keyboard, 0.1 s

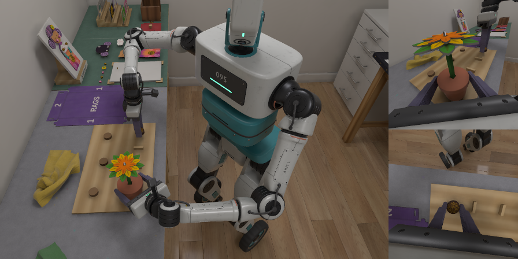R -234 920 874, 0 100 0, 1 0 -100, 39. L -229 900 589, -61 42 67, 74 0 67, 91. Base. Camera 966, 0 72 69, 100 0 0

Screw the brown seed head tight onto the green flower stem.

R> r14 s17 q3 x4 L> x6
